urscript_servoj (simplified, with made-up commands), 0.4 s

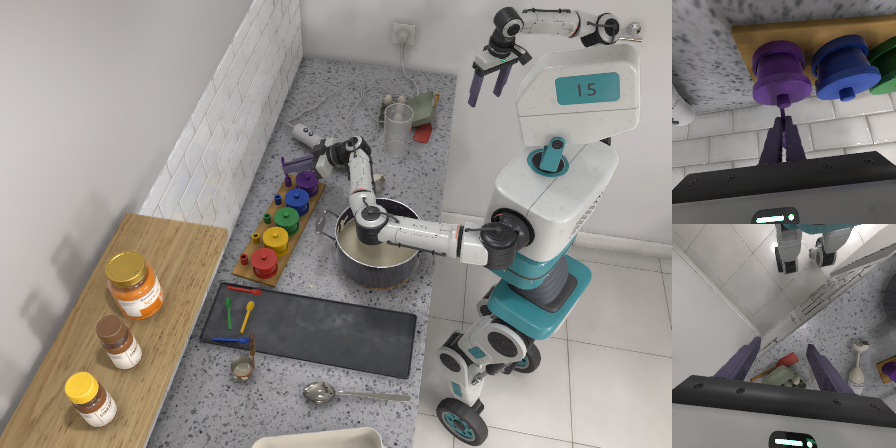R joints 147 45 -110 105 129 -100 75, 372 -215 1194, 7 -2 -100, 32 95 0, 85. L joints 82 26 -88 73 24 -75 85, 752 256 1001, 77 39 -51, -46 89 0, 6. Torso joints 365. Base. Camera -235 1132 2320, 42 -47 -77, -75 -66 -1
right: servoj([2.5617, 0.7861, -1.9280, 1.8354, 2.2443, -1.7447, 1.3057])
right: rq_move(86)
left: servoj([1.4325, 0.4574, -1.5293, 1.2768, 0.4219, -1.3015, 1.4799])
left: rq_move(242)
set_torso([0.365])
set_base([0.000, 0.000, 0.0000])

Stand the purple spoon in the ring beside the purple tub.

left: servoj([1.3770, 0.4667, -1.5876, 1.3511, 0.2200, -1.3316, 1.6301])
left: rq_move(255)
set_base([0.000, 0.000, 0.0001])
